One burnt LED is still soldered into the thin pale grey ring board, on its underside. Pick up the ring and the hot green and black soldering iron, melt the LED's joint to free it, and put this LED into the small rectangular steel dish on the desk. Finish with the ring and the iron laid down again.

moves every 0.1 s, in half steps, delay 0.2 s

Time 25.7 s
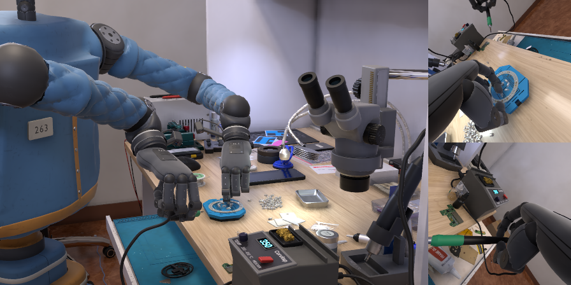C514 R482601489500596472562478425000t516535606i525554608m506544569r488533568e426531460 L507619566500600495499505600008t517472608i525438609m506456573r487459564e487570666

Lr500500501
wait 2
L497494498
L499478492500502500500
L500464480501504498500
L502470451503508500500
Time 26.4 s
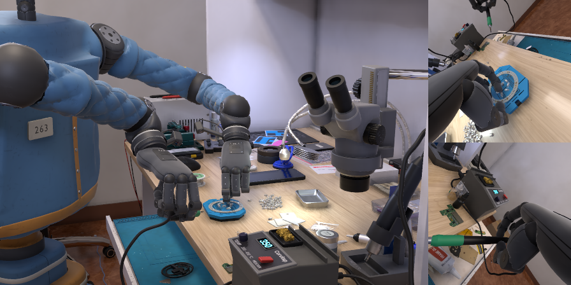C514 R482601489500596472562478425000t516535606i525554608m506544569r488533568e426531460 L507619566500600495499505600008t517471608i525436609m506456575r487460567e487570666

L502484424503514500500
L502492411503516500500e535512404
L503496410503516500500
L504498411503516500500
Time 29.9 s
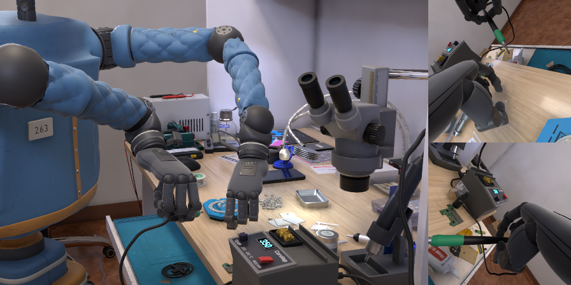C514 R481601488500596472562478425000t516535606i525554608m506544569r488533568e426531460 L511618526500600500523500597008t517471608i525436609m506456575r487460567e505534615

hold
hold
L499508502
L499520502
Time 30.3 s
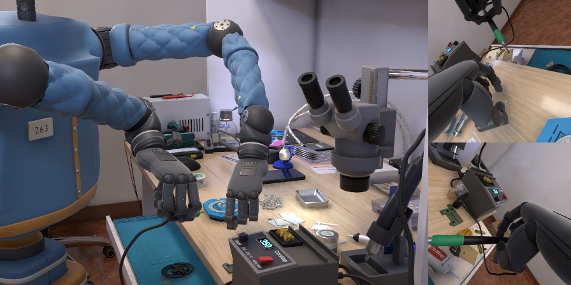C514 R482601488500596472562478425000t516535606i525554608m506544569r488533568e426531460 L511618526500600500523500597008t517471608i525436609m506456575r487460567e504531613

L497524500
L497520500500500500500
L499512502
L499504502500500500500
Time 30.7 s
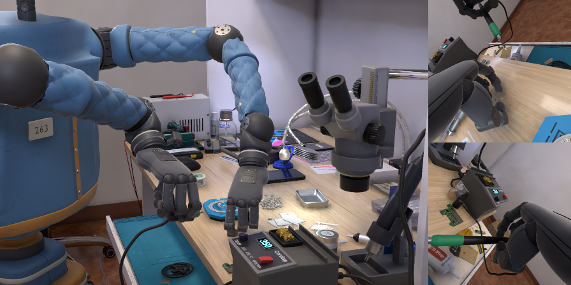C514 R482601488500596472562478425000t516535606i525554608m506544569r488533568e426531460 L511623526500600500523500597008t517471608i525436609m506456575r487460567e504534612

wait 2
Lt501498500i500503500
Lt500496500i499505500
Li499505500
Lt500497500i499505500
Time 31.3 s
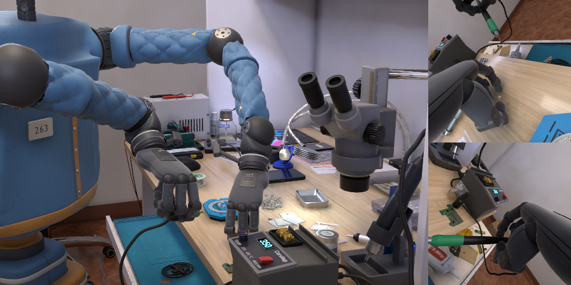C514 R481601488500596472562478425000t516535606i525554608m506544569r488533568e426531460 L511624526500600500523500597008t517471608i525437609m506456575r487460567e505535612

Lt500498500i499505500
Lt500498500i499505500
Lt500497500i499505500
Lt500496500i499504500
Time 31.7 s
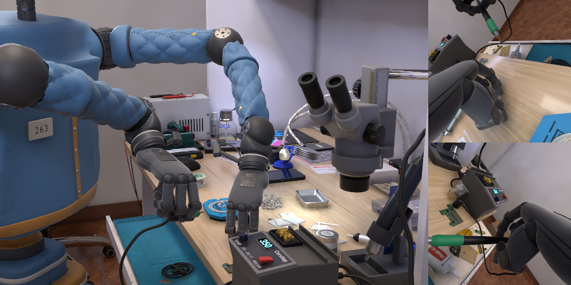C514 R481601488500596472562478425000t516535606i525554608m506544569r488533568e426531460 L511624526500600500523500597000t517467608i525444609m506456575r487460567e505535612

Lt500500499i500501499
Lt501498498i500503497m500500499r500500499
Lt502495497i500505496m500500497r500500497
hold
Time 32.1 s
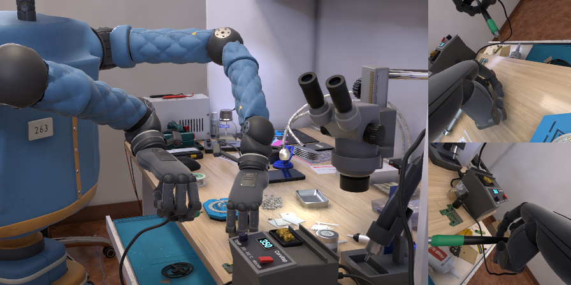C514 R481601488500596472562478425000t516535606i525554608m506544569r488533568e426531460 L511624526500600500523500597000t517465608i524447610m506456575r487460567e505535612

Lt501494498i499505498m500500497r500500497
Lm500500497r500500497
Lm500500497r500500497
Lm500500497r500500497
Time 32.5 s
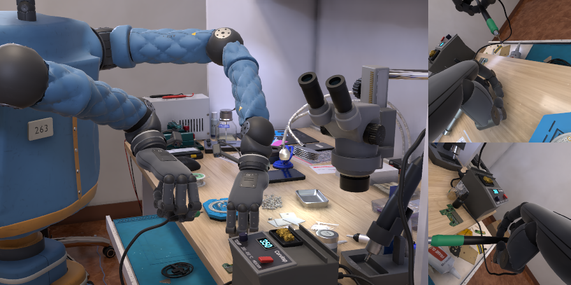C514 R481601488500596472562478425000t516535606i525554608m506544569r488533568e426531460 L511624526500600500523500597000t517464607i524448608m506456571r487460564e505535612

hold
L499494502m500500497r500499497
L499472504497498498500
L502450511495496494500m500500497r500499498
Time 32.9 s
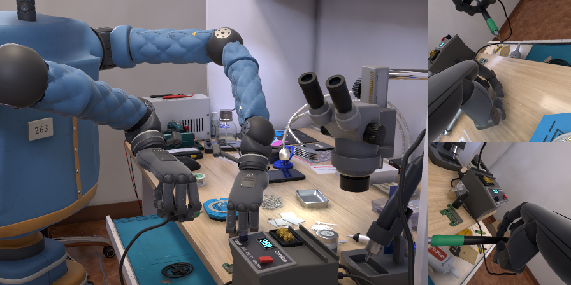C514 R481601488500596472562478425000t516535606i525554608m506544569r488533568e426531460 L511624526500600500523500597000t516464607i524449609m506456568r487460560e505535612

L506452525488490486500
L508468536482486481500
L506480535482488484500t502495498m500499499r500499499
L504486525487492488500
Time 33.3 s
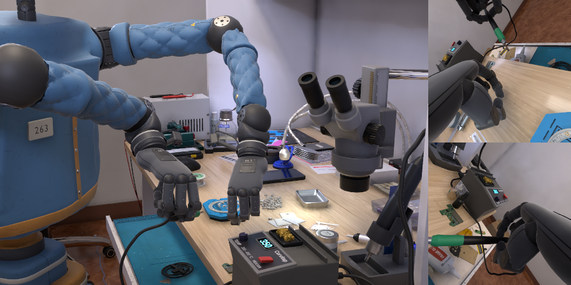C514 R481601488500596472562478425000t516535606i525554608m506544569r488533568e426531460 L512617529506600495519503598000t516464607i524449609m506456564r487459557e504526617

L501490518490494490500
L502490517489494492500e497486510
L505490524487490488500e503502530
L508486536483486482500e505510554
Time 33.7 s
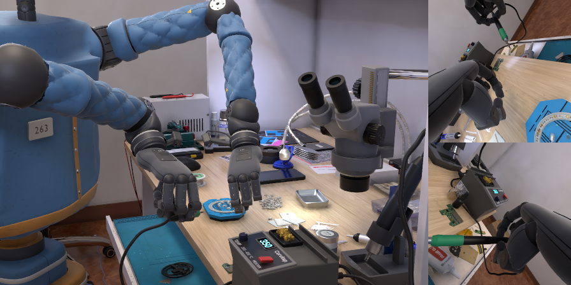C514 R482601488500596472562478425000t516535606i525554608m506544569r488533568e426531460 L514614534517597485513513598000t516464607i524449609m506455564r486458556e503516620

L512484544480482477500e505518566
L512482547479482474500e504528568
L512490547486480475500e502530564
L514494545498476476500e500520540
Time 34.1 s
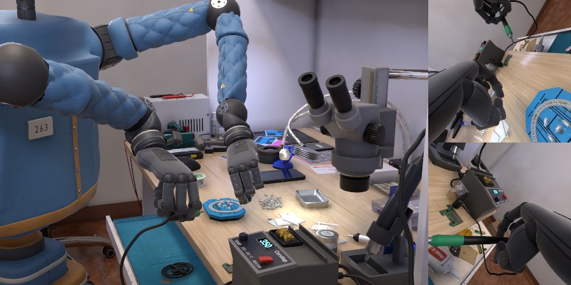C514 R482601488500596472562478425000t516535606i525554608m506544569r488533568e426531460 L517611541531592475505525597000t516464607i524449609m506455563r486458556e503516630

R498498509503496500500 L511500548508474479500e500512517
R502508524504490501500 L511508548514472481500e502512511
R507510540506482502500 L514504548514472481500e502518511
R510516557509474504500 L511504548514472481500e503528510
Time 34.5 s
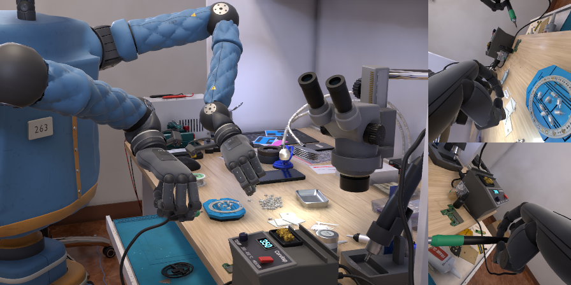C514 R481601489500596472563479425000t516535606i525554608m506544569r488533568e426531460 L521610552551584480493528596000t516464607i524449609m506455564r486458556e503521640

R512520567512470504500 L512506547514472481500e504536508
R515520566512470504500 L514506545514472481500e504542508
R512520567512468504500 L515504546514470481500e503550510
R512520567513468502500 L514504548514470481500e501554508
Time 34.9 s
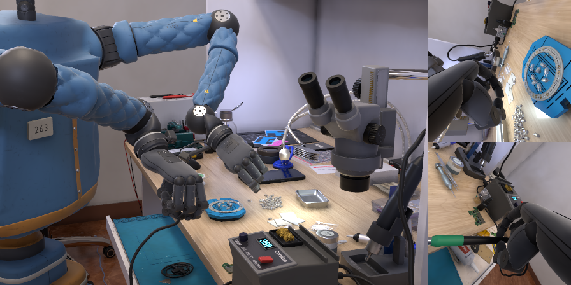C514 R484605501502598479576485437000t516535606i525554608m506544569r488533568e429533463 L524612563564577501476519595000t516464607i524449609m506455564r486458556e503527643

R512520567513470502500 L515506546514472481500e500552503
R514520565512470504500 L516508545514472481500e500554500
R514520565512468504500 L528506536513476482500t503495498i500506496e497552508
R514520565512470504500 L550504520507486490500e492542517
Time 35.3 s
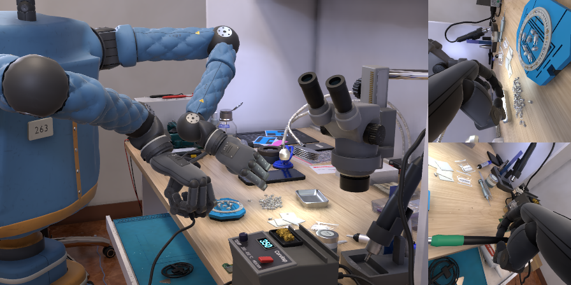C514 R488610516503599488589492456000t516535606i525554608m506544569r488533568e432536466 L528613575572565524457514589000t516464607i524449609m506455564r486458556e503538646

R512522561512472504500 L566502509504494495500e492524517
R508532549510478503500 L569502504502496497500
R504536531507486500500 L566502499
R500534513503492500500 L557504498501498498500
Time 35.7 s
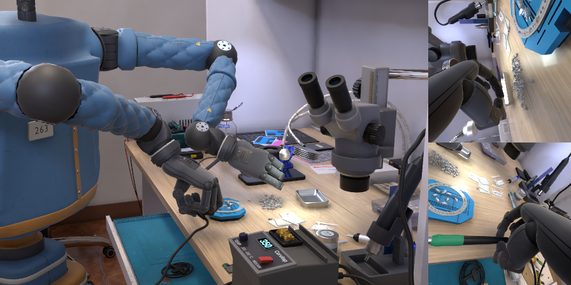C514 R491616531500600497597499477000t516535606i525554608m506544569r488533568e435540471 L539615581573557537447512584000t517464607i524449608m506455564r486458556e502546649

R499522502 L546506499
R497512500 L528508499
R496504499 L514506498
hold
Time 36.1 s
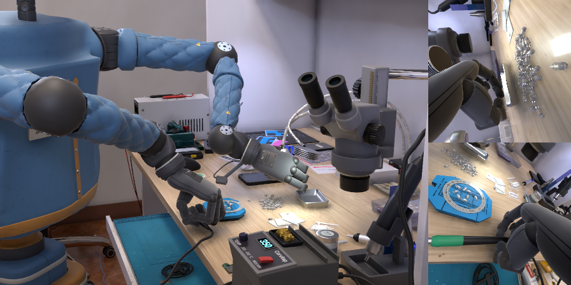C514 R492623535500600500599500484000t516535606i525554608m506544569r488533568e436545473 L552616581572556540446511583000t517464607i524449608m506455564r486458556e502547648

hold
hold
hold
hold
hold
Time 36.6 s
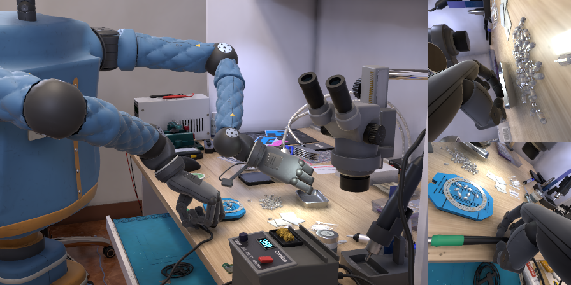C514 R492624535500600500599500484000t516535606i525554608m506544569r488533568e436546473 L554618581573556539446511583000t517464607i524449608m506455564r486458556e502547648

L497496498
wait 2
L498496499
hold
Rt504512495i499488493 Lt502496499i500504498
Rt501505498i499495497 Lt501499500i500502499
Rt500499500i500500499 Lt500501500i500499500
Ri500501500
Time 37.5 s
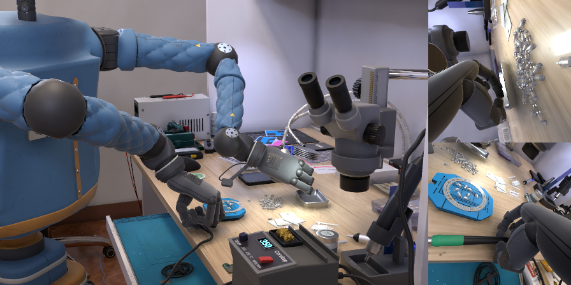C514 R492624535500600500599500484000t516535607i525555608m506544569r488533568e436546473 L554617581573556539446511583000t517464607i524449608m506455564r486458556e502547647

Rt500499500i500501500 Lt500502499i500498499
Rt500498500i500502500 Lt500502500i500498500
Rt501495500i501506500m500500501r500501500 Lt500505501i500494500m500500501r500500501
Rt501491501i501511500m500500503r500504500 Lt501507501i501491500m500501505r500501505
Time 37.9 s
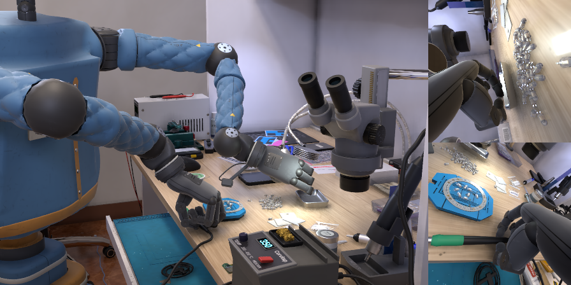C514 R492624535500600500599500484001t516533607i525557609m506544569r488533568e436546473 L554617581573556539446511583000t516466607i524447609m506455564r486458556e502547647

Rt501494501i501508500m500500504r500505499 Lt501504500m500500506r500502506
Rt501498500m500500504r500504500 Lt501500500m500500506r500502507
Rm500500503r500503500 Lm500500506r500501505
Rr500502500 Lt500499500m500501505r500500504
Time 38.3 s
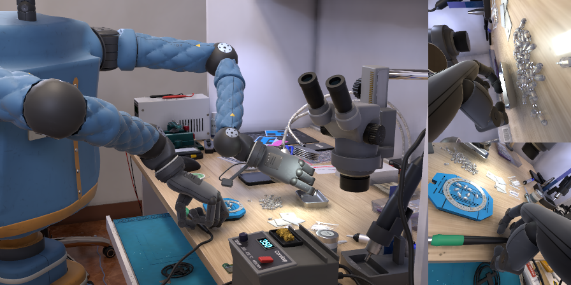C514 R492624535500600500599500484013t516525608i526566609m506544572r487537567e436546473 L554617581573556539446511583008t517472608i525439608m506456568r487459561e502547647

hold
Rr500501500
L496496499
L477490500e501494498
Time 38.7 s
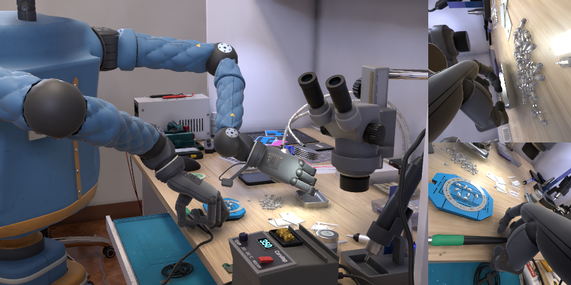C514 R492624535500600500599500484013t517526607i526567609m506544575r487540567e436546473 L554617581573556539446511583007t517470608i525437608m506456574r487460566e502547647

R498496499 L456482502e500492503
R497480500 L436478502e499496504
R497458500 L420482503e499502502
R490438497 L419480504497494500500e501506496
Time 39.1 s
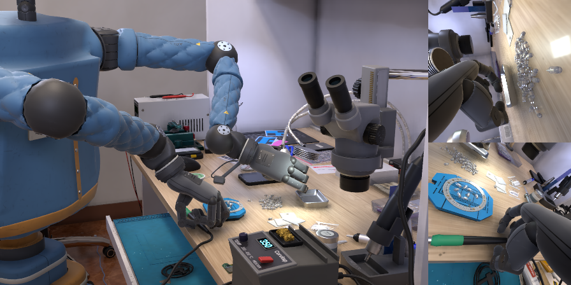C514 R492624535500600500599500484013t517526607i526567609m506544575r487540567e436546473 L548615581573556539446512583007t517470607i525437608m506456574r487460567e502546648

R480428493 L428476503495486504500e502508487
R470426490 L450472497490478507500e504504481
R463430490 L469466494487472510500
R467448490 L479466494486470512500
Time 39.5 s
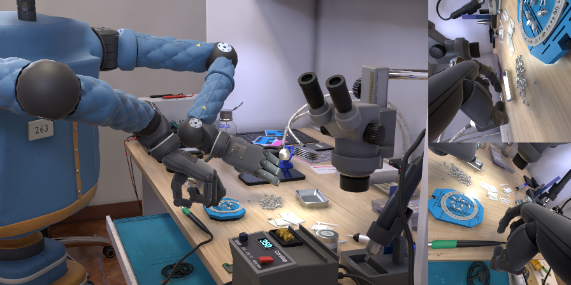C514 R489610535500600500599500484013t517526607i526567609m506544575r487540567e435538470 L532611581569559542440513579007t517470607i525437608m506456574r487460567e502547648

R479468492 L482464494487470510500
R490484497 L484464495487470510500
L482464497484470511500
L482464497486470509500
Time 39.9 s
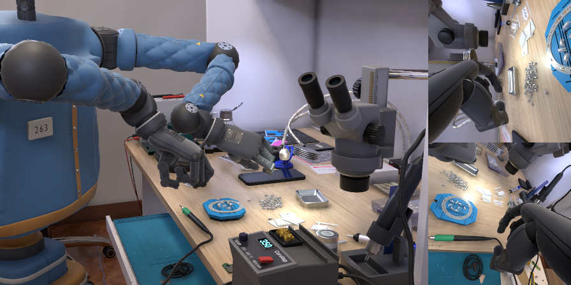C514 R484601533500600500599500484013t517526607i526567609m506544575r487540567e431531466 L527604580553569549423515562007t517470607i525437608m506456574r487460567e503547644

L482464497487470510500e506492479
L484468498487472510500e504490481
L487472498490476507500e505484484
R497496500 L488478499492482507500e504482485
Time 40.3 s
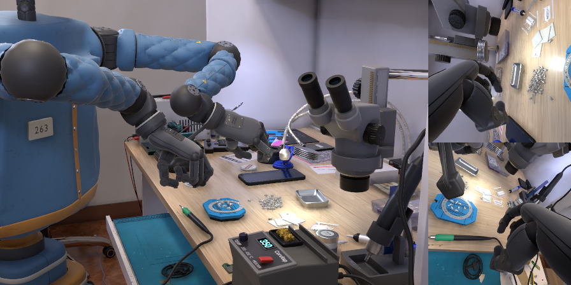C514 R483601533500600500599500484013t517526607i526567609m506544575r487540567e431530466 L523597580535579551410514541007t517470607i525437608m506456574r487460567e504546640

L491482498495488504500e503486490
L496490499496494502500e501492496
hold
hold
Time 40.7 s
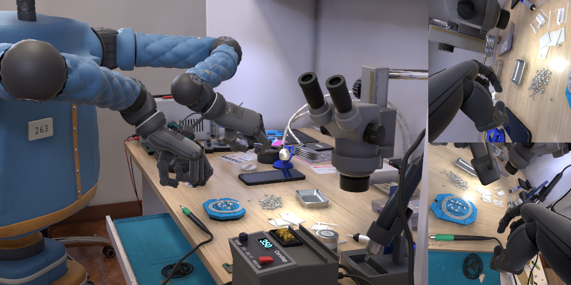C514 R483600533500600500599500484013t517526607i526567609m506544575r487540567e431530466 L521594580526583550405512529007t517470607i525437608m506456574r487460567e505543638

L497498500
L497494500
L500472503495502504500e499472512
L504444505486502509500e494440531
L505418506478504516500e488428553
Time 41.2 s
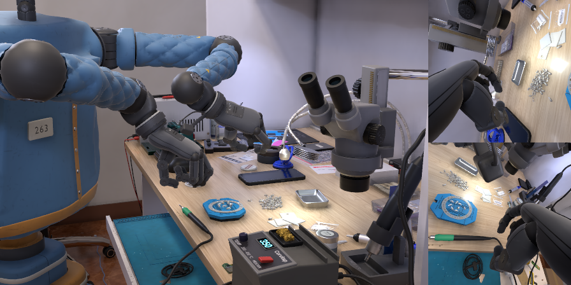C514 R483600533500600500599500484013t517526607i526567609m506544575r487540567e431530466 L521593580525584549405512529007t517470607i525437608m506456574r487460567e505542638

L507400508473506520500e480442567
L510392507469506522500e474458571
L510394507470506520500
L505418506478504516500
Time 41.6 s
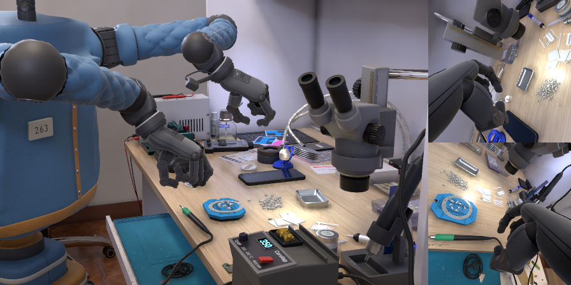C514 R483600533500600500599500484013t517526607i526567609m506544575r487540567e431530466 L522575580515593532405505531007t517470607i525437608m506456574r487460567e502529649

L503448502486502509500
L500474500494502505500
hold
hold
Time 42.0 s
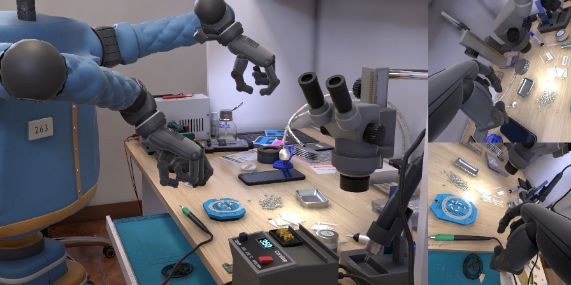C514 R483600533500600500599500484013t517526607i526567609m506544575r487540567e431530466 L524560581506598517406500533007t517470607i525437608m506456574r487460567e498524659

hold
hold
hold
hold
